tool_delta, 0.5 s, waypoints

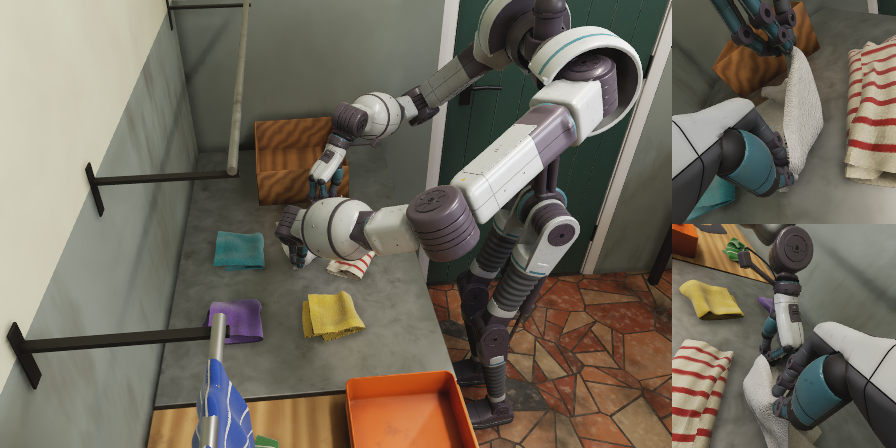R -39 977 1396, -5 100 -5, -67 -7 -74, 0, tips 20 42 153, 30 61 154, 6 62 155. L -113 1089 1271, -1 100 4, 20 4 -98, 0, tips 21 -49 153, 34 -62 155, 6 -62 153. Base. Camera 1913, 0 60 80, 100 1 0

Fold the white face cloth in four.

R499500498500500501500t504524491i498485493m501491496 L500499493500500498500t504474490i495518493m501506497 B500500500
